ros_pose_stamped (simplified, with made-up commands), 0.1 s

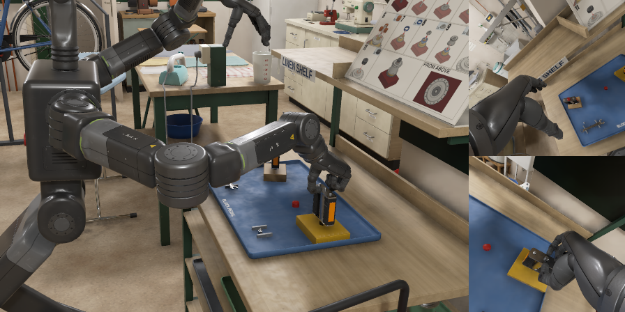R 595 -314 115, -1 17 -99, 100 4 0, 10, tips 18 29 107, 18 64 108, 6 45 64, -10 43 57, -22 41 52. L 498 47 425, 0 0 -100, -100 0 0, 96, tips 15 12 123, 21 -106 124, 4 -106 125, -13 -107 122, -28 -104 102. Base. Camera 82 -1329 638, 25 90 -36, 96 -27 1
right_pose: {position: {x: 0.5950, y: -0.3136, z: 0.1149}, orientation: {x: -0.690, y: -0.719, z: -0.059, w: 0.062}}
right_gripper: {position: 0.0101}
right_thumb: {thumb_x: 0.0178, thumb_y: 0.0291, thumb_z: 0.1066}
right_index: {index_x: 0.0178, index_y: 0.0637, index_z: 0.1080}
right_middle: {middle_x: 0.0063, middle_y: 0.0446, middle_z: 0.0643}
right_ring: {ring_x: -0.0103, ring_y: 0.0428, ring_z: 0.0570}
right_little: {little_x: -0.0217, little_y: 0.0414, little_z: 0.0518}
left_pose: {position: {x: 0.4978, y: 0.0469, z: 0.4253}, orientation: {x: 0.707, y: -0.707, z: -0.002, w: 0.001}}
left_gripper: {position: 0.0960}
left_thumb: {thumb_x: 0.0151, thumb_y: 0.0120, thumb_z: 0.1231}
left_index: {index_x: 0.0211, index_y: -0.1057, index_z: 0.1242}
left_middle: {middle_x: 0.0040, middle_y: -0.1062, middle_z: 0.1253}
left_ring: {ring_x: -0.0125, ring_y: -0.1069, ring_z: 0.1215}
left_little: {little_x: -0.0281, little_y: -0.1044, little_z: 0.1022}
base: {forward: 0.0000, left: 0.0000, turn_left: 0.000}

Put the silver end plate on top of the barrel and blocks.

right_pose: {position: {x: 0.5958, y: -0.3134, z: 0.1152}, orientation: {x: -0.690, y: -0.719, z: -0.059, w: 0.062}}
right_gripper: {position: 0.0000}
right_thumb: {thumb_x: 0.0176, thumb_y: 0.0314, thumb_z: 0.1049}
right_index: {index_x: 0.0178, index_y: 0.0607, index_z: 0.1070}
right_middle: {middle_x: 0.0063, middle_y: 0.0446, middle_z: 0.0642}
right_ring: {ring_x: -0.0105, ring_y: 0.0430, ring_z: 0.0569}
right_little: {little_x: -0.0213, little_y: 0.0414, little_z: 0.0517}
left_pose: {position: {x: 0.4977, y: 0.0470, z: 0.4253}, orientation: {x: 0.707, y: -0.707, z: -0.002, w: 0.001}}
